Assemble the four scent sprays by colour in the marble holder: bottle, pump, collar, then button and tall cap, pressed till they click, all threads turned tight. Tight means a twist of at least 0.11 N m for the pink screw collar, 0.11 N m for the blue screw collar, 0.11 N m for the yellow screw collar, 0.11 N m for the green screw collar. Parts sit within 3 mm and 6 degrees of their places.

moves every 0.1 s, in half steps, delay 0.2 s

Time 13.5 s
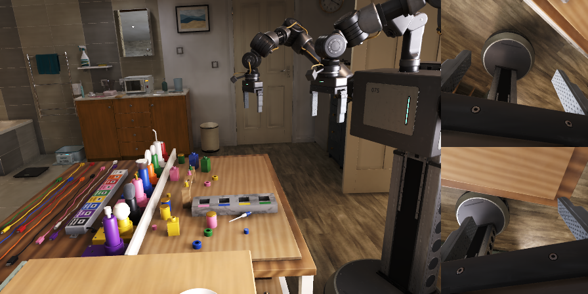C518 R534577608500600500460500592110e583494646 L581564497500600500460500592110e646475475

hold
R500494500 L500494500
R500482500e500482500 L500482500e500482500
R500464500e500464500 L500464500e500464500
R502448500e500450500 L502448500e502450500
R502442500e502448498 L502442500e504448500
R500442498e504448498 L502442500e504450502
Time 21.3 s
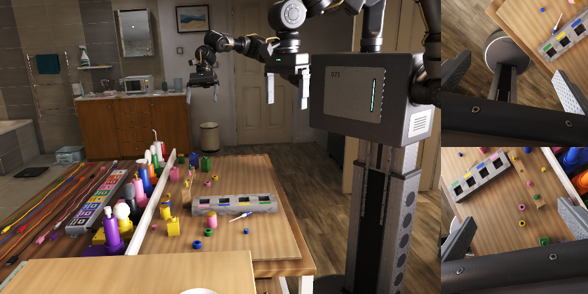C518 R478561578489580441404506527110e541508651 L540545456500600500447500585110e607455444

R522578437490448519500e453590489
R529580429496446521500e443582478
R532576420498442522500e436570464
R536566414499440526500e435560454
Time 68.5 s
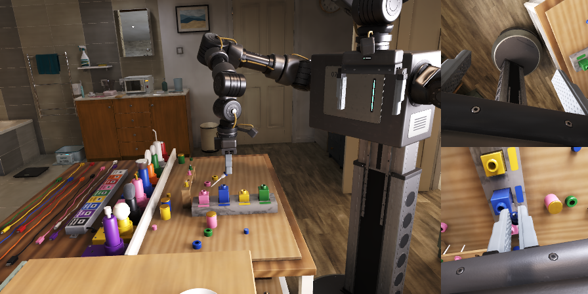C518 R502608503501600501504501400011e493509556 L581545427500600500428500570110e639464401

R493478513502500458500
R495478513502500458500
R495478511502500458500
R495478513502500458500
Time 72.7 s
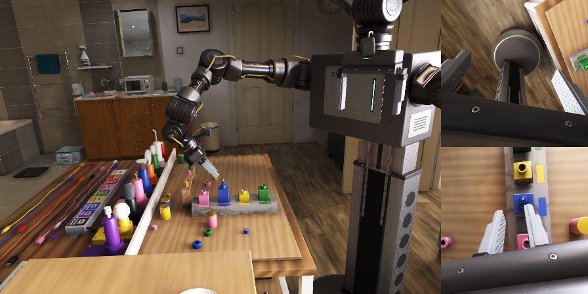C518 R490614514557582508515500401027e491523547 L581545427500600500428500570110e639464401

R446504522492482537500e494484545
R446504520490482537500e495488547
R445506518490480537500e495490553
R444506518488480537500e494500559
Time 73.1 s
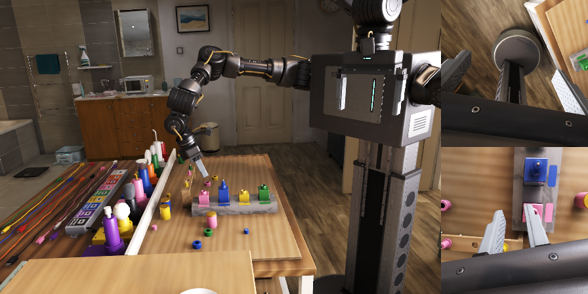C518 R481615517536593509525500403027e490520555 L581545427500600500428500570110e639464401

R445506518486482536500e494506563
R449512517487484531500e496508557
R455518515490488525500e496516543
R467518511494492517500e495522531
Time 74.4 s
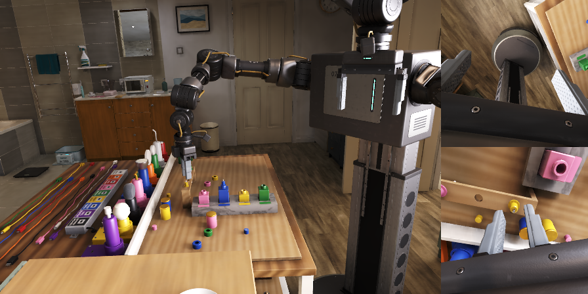C518 R464619523500600500542500409027e488523572 L581545427500600500428500570110e639464401

R496542500
R498530500
hold
R500504500
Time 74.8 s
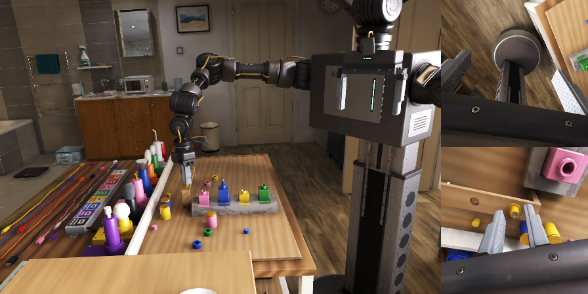C518 R463624523500600500543500409027e488527571 L581545427500600500428500570110e639464401

hold
R500500500500500500473
hold
hold
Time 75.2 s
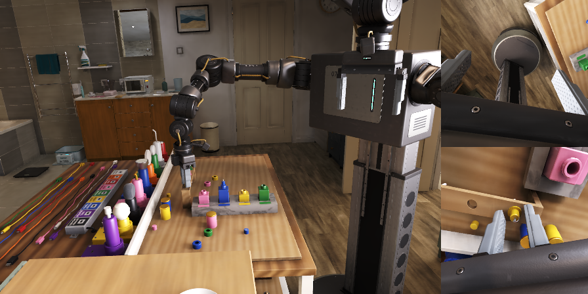C518 R462627523500600499542500409027e488528571 L581545427500600500428500570110e639464401

hold
hold
hold
hold
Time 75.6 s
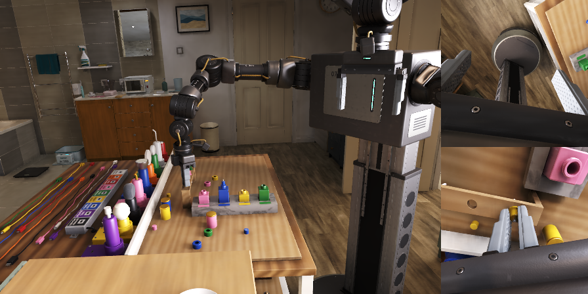C518 R462627523500600499542500409011e488528571 L581545427500600500428500570110e639464401

hold
R500478500
R502454500
R504420498500496500500
R514404497500490500500
R539406490500480500500e513434513
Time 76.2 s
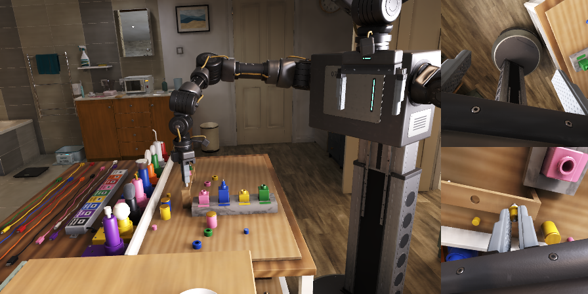C518 R462624523500600499542500409011e488526571 L581545427500600500428500570110e639464401

R571424485502474500500
R598452478502470498500
R610468473500468498500
R616484472500466498500
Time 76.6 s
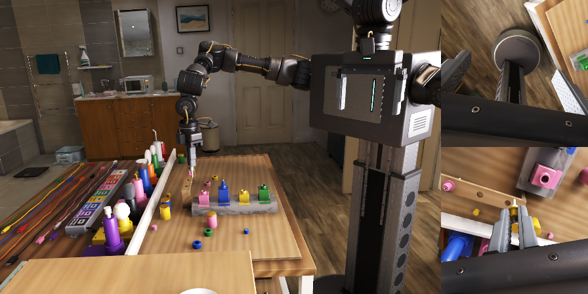C518 R469607521499600499552500415011e490515574 L581545427500600500428500570110e639464401

R616492472500468498500
R618500472500468498500e504486463
R616508472500468498500
R608528473500468500500
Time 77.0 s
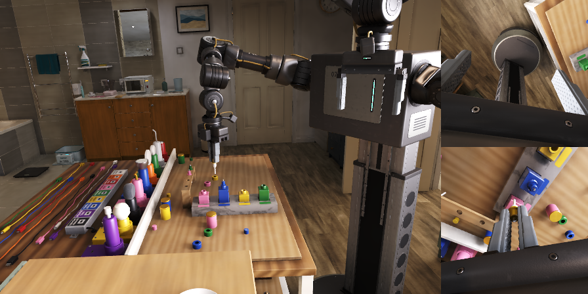C518 R493603516500600499570500429011e491510573 L581545427500600500428500570110e639464401

R594550476500470500500
R565564485500476498500
R535562492500484498500
R512540497
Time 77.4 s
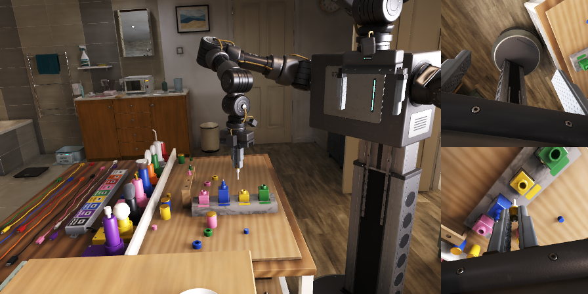C518 R510607511499600500582500443011e491511563 L581545427500600500428500570110e639464401

R502518500
R500502500
hold
hold
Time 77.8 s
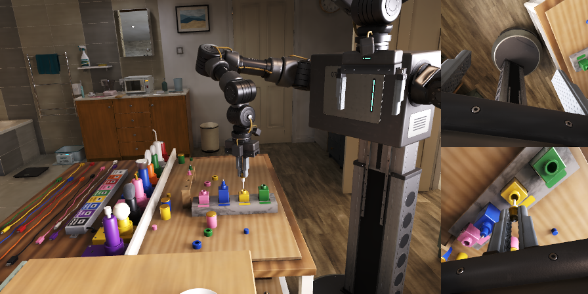C518 R515616510500600500586500449011e490517558 L581545427500600500428500570110e639464401

R500500500500498500500
R498504500
R498520500
R498540500
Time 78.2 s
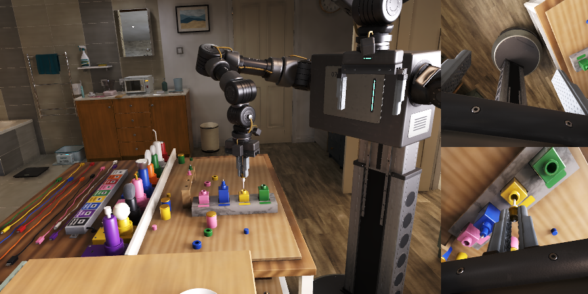C518 R515616510500600500586500450011e490517558 L581545427500600500428500570110e639464401

R500554500502500500500
R500554500e498536480
R500544500
R500532500500500502500
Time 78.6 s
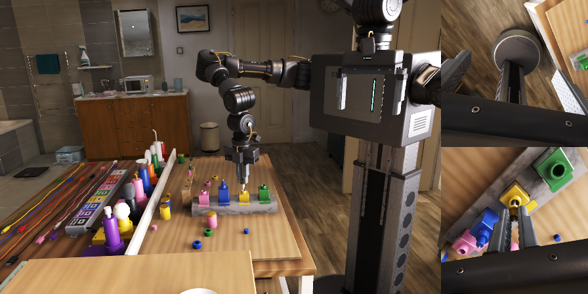C518 R514623510500600500586500450011e489522557 L581545427500600500428500570110e639464401

R500518500
R500508500
hold
hold
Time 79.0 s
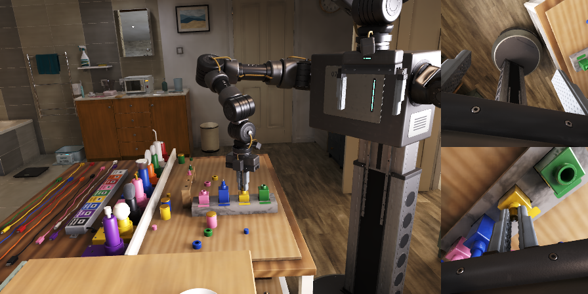C518 R514629510500600501586501450011e489527554 L581545427500600500428500570110e639464401

R500502500500500500513
hold
hold
hold
R500496500
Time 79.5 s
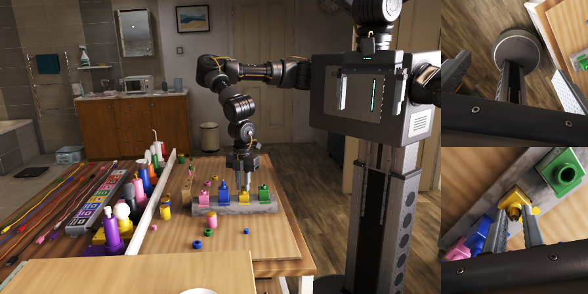C518 R514629510500600501586501450020e489527554 L581545427500600500428500570110e639464401

R500476500
R496454502500498500500
R480438518500488500503
R455438535500476500500
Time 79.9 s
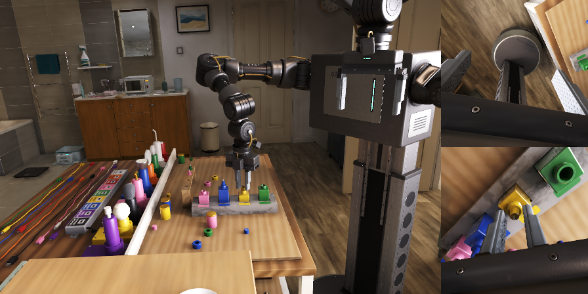C518 R514628510500600501586501450024e489526554 L581545427500600500428500570110e639464401

R431456555500468500500
R418480565500466500500
R411496573500466500500e502496596
R409500572500468500500e506496584
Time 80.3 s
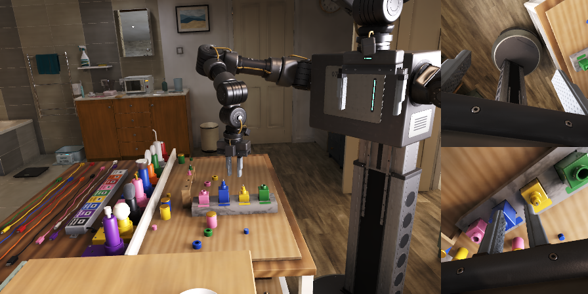C518 R505617517499600500593501464027e489518565 L581545427500600500428500570110e639464401

R409498570500466500500
R411498569500466500500
R411498569500466500500e509516565
R411500571500466500500e508522561
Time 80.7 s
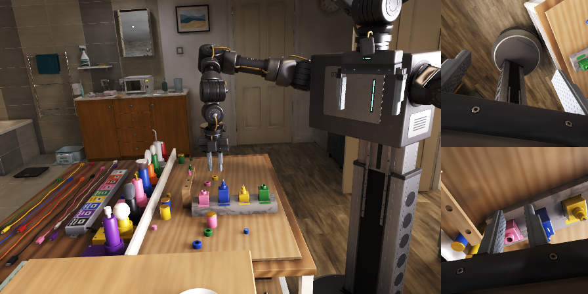C518 R488616531500600500599500485027e490518582 L581545427500600500428500570110e639465401

R411502571500466500500e509514551
R414502567500468502500
R429510555500474502500
R452518539502484502500
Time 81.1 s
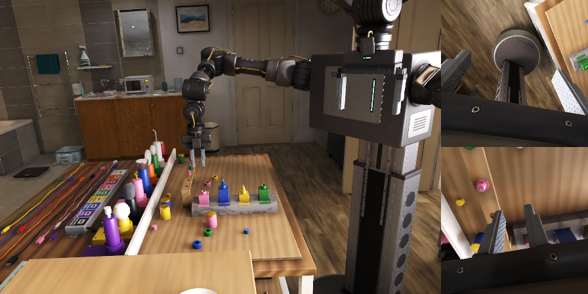C518 R471617544501600500600500507027e492521594 L581545428500600500428500570110e639464401

R476516521502492500500e499516506
R489508507e498514502
hold
hold
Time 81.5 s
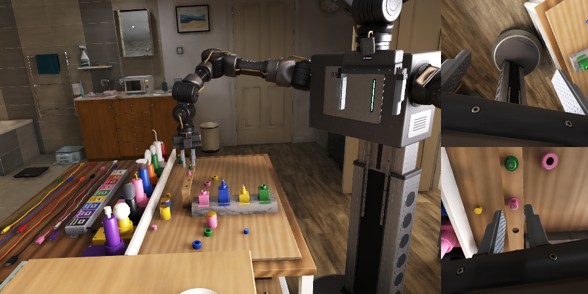C518 R463619551500600500599500517027e492522597 L581545427500600500428500570110e639464401

hold
hold
hold
R502500498
hold
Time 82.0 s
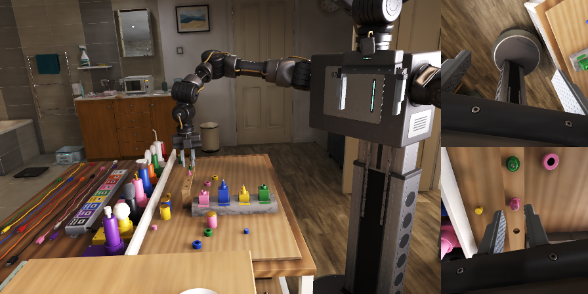C518 R462619551500600500599500517027e492523597 L581545427500600500428500570110e639465401

hold
hold
R500518502
R500536502
R500546502
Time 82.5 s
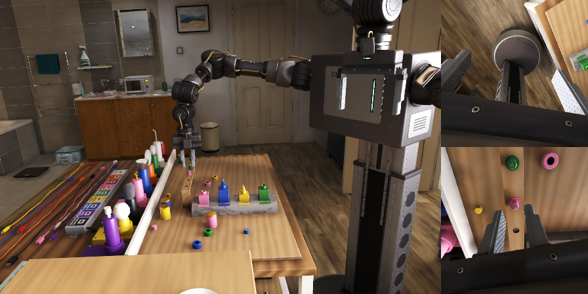C518 R463619550500600500599500517027e492523597 L581545427500600500428500570110e639465401

R500538500
R500522500
hold
hold
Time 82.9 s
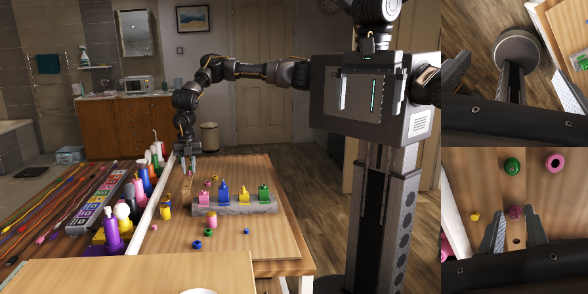C518 R463626551500600500599500517027e491527596 L581545427500600500428500570110e639465401

R502500500498500500473
hold
hold
hold
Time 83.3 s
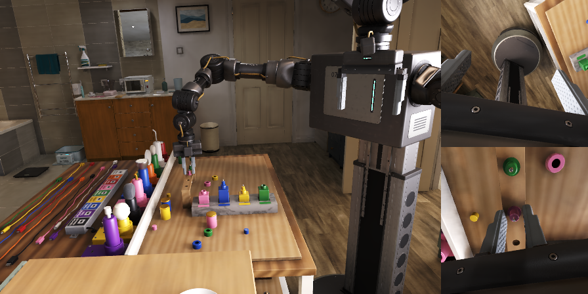C518 R463627551500600500599500517016e491528596 L581545427500600500428500570110e639465401

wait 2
R500480500
R500456500
R500422500500498500500
R502404496500494500500
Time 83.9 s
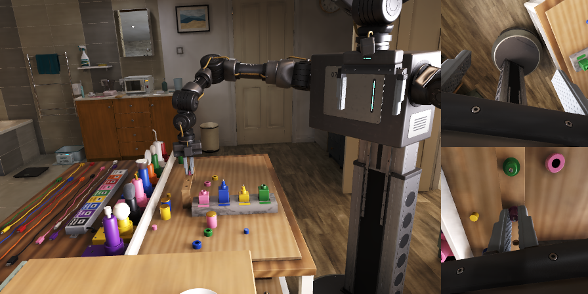C518 R463627551500600500599500517011e491528596 L581545427500600500428500570110e639465401

R510402477500484500500
R519418452502474500500
R530456423502466500500
R539490404502466500500
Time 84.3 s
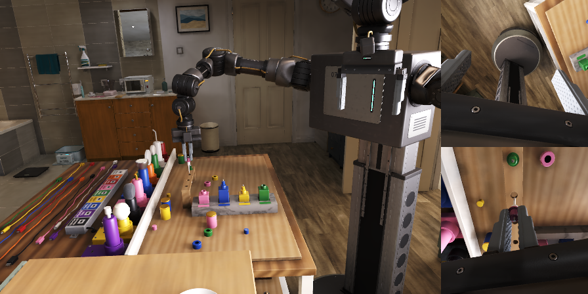C518 R463610549500600499598501521011e493519598 L581545428500600500428500570110e639465401

R543512393500466500500
R543518391500466500500
R543518391498466500500
R542520397498468500500
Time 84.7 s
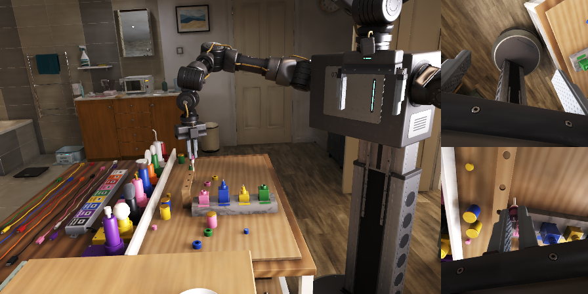C518 R470606533500600500591500542011e491516586 L581545427500600500428500570110e639464401

R534524418498476500500
R522530443500484500500
R511522471
hold
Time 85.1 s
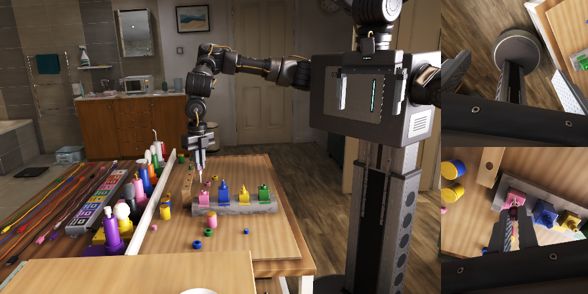C518 R477609516499600500581501558011e490517569 L581545427500600500428500570110e639464401

hold
hold
hold
hold
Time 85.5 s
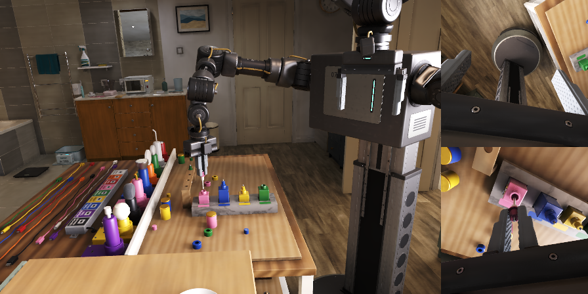C518 R479612510500600500579500562011e489519565 L581545427500600500428500570110e639465401

hold
R498500500
hold
hold
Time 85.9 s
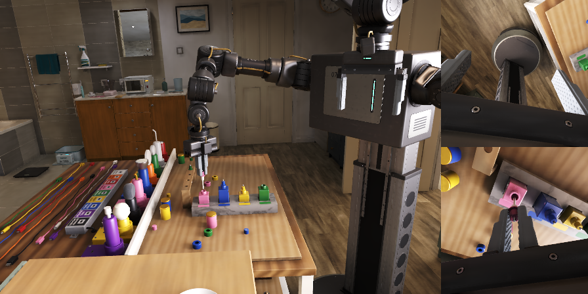C518 R479612510500600500579500562011e489519566 L581545427500600500428500570110e639465401

hold
R502524500
R502546500
R502564500
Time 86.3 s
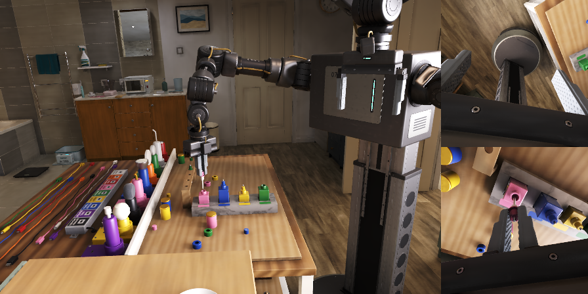C518 R479612510499600500579501562011e489519565 L581545427500600500428500570110e639465401

R500562500e496532484
R500552500e497526490
R500536500
hold
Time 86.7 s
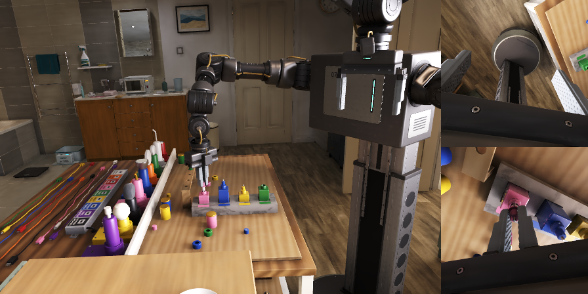C518 R479624510500600500579500562011e488525564 L581545427500600500428500570110e639465401

hold
R500502500
hold
hold
R500502500500500500513
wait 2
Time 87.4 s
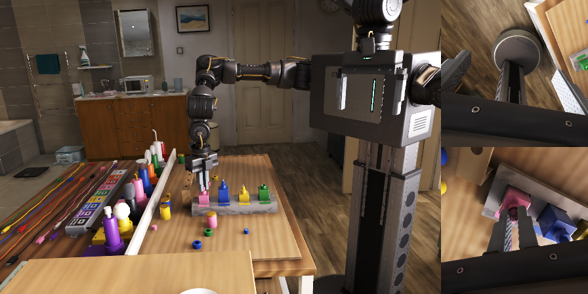C518 R479627510500600500579500562011e488528563 L581545427500600500428500570110e639464401

hold
R500486500
R500466500
R496448519500498500500
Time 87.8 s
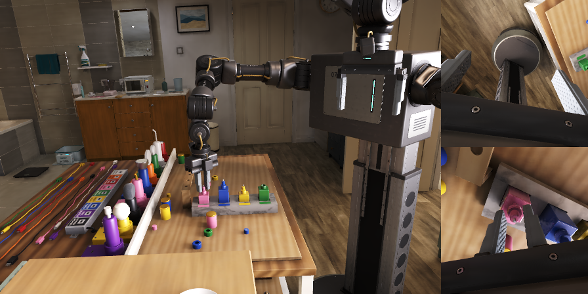C518 R479627510500600500579500562024e488528563 L581545427500600500428500570110e639465401

R487442550500496500503
R478452581500494500500
R470470600500494500500
R469488610500494498500
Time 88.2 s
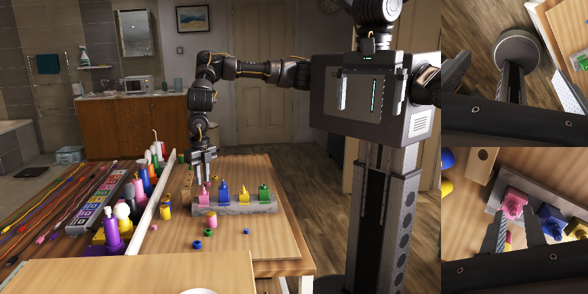C518 R478619513499600500578501563024e489523568 L581545427500600500428500570110e639464401

R467498610500494498500
R469502610
R467502610502496500500e518500583
R467504610502494500500e522498580
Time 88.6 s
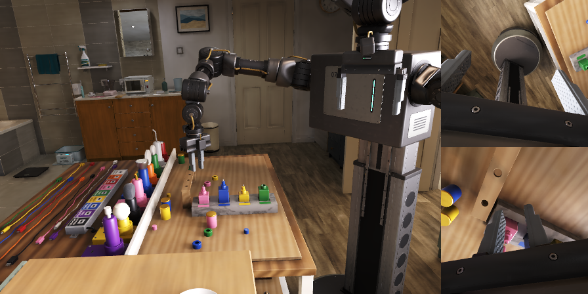C518 R473615531500600499576501565027e490521586 L581545428500600500428500570110e639465401

R469506608502494500500
R474512597500494500500
R478518577
R485518550
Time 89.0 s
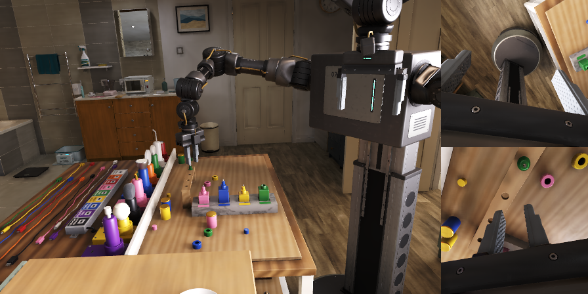C518 R466616554500600500573500568027e494521601 L581545427500600500428500570110e639464401

hold
hold
hold
hold
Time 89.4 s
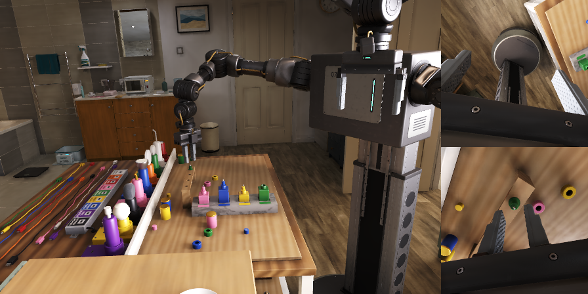C518 R463619565500600499572500570027e497523608 L581545428500600500428500570110e639464401

R500518500
R500538500502500500500
R500546500e493530495
R500538500e496528498
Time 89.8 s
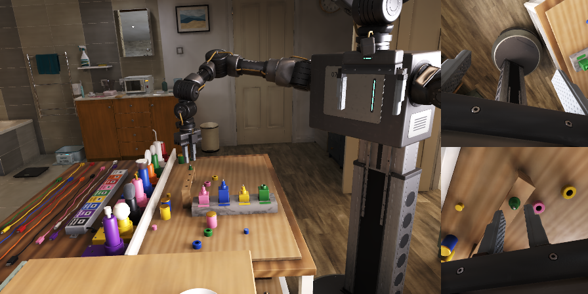C518 R463619565500600500572500570027e496524608 L581545427500600500428500570110e639464401

R500522500e498520502
hold
hold
R500498500500500500473
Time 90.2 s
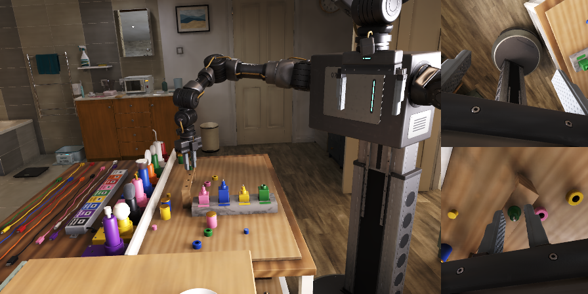C518 R463627565501600501572499570027e495529607 L580545427500600500428500570110e640465401

hold
hold
R500500500
hold
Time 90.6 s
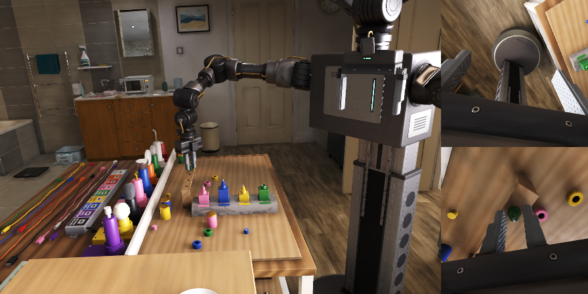C518 R463627565501600501572499570016e495529607 L581545427500600500428500570110e639464401

hold
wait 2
R500480500
R500456500
R500422498
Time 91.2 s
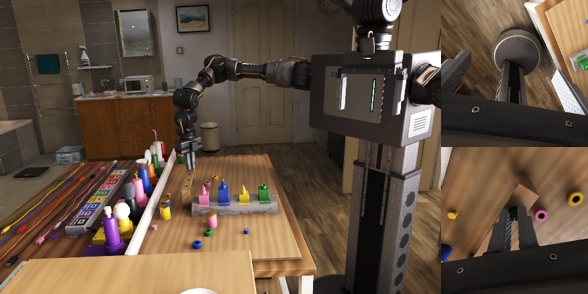C518 R463627565501600501572499570011e495529607 L581545427500600500428500570110e639464401

R506402497
R519394486500494500500
R535404472500490500500
R559436452500486500500e507448489
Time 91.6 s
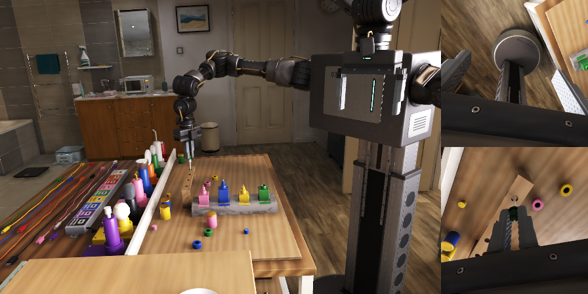C518 R463612564500600500572500570011e497523609 L581545427500600500428500570110e639464401

R580468438500486500500e502454476
R591492430502484498500
R595502428500486498500
R595504426500486498500
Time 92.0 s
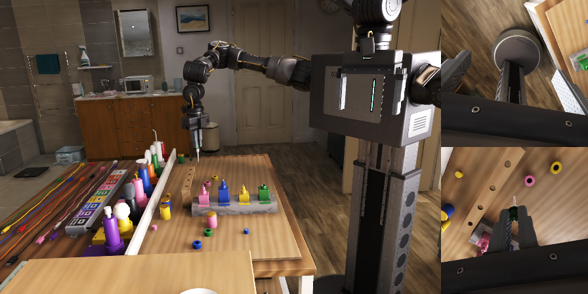C518 R472601557499600500566500575011e498514608 L581545428500600500428500570110e639464401

R595508426500486498500
R593508426500484498500
R595506426498484498500e484484417
R595504426498486500500
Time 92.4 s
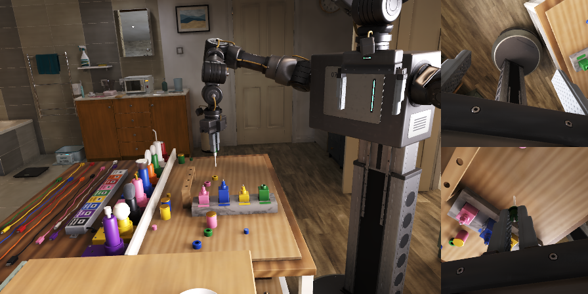C518 R492602542500600501558499582011e496512599 L581545428500600500428500570110e639465401

R595504426498486500500
R595506426500486498500
R595506426500484498500
R595508426500484498500e505488373
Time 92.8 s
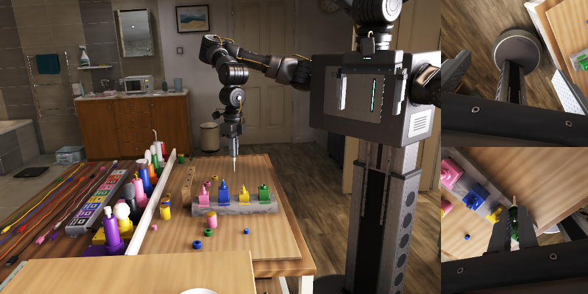C518 R510603528499600500550500587011e493509582 L581545427500600500428500570110e639464401

R589510431500486498500
R573516444500490500500
R554522460
R530518479498496500500
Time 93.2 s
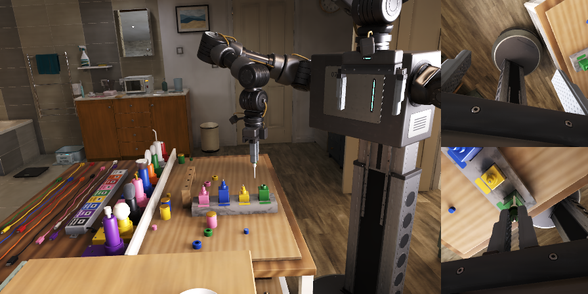C518 R527605514500600501541499591011e493507558 L581545427500600500428500570110e639464401

hold
hold
hold
hold
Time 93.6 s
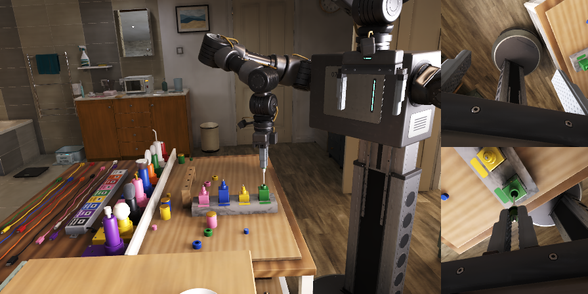C518 R533607510500600500539500592011e495509547 L581545427500600500428500570110e639464401

R500526500
R500554498
R500574500502500500500
R498574500e494562477
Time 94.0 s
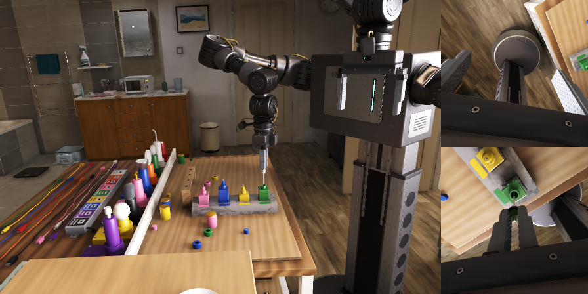C518 R533610510500600500539500592011e494510547 L581545427500600500428500570110e639464401

R498560500
R500540500
R502520500
hold
